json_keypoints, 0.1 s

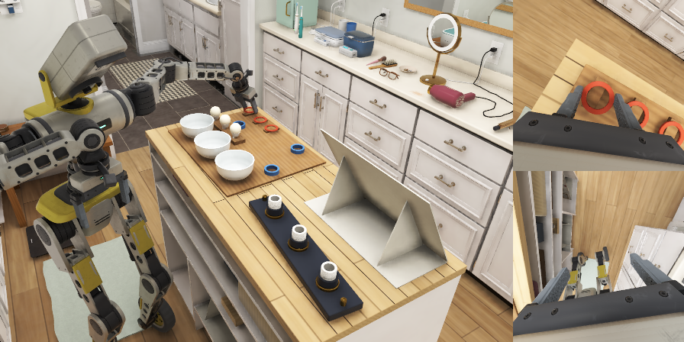R 360 -161 211, 0 0 -100, 0 -100 0, 110. L 59 794 41, 4 41 -91, 100 -9 1, 57. Base. Camera 1164 -606 881, -51 66 -55, 79 61 0
{"right": {"points": [359.4, -161.0, 331.0, 359.6, -96.0, 211.0, 359.5, -226.0, 211.0]}, "left": {"points": [54.4, 745.4, 150.8, 97.5, 790.7, 41.5, 21.3, 797.5, 41.0]}, "base": [0.0, 0.0, 0.000]}

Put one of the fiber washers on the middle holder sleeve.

{"right": {"points": [359.4, -161.4, 330.8, 359.6, -96.3, 210.9, 359.4, -226.3, 210.8]}, "left": {"points": [76.4, 722.8, 167.6, 116.2, 766.6, 58.2, 51.1, 775.7, 57.9]}, "base": [0.0, 0.0, -0.001]}
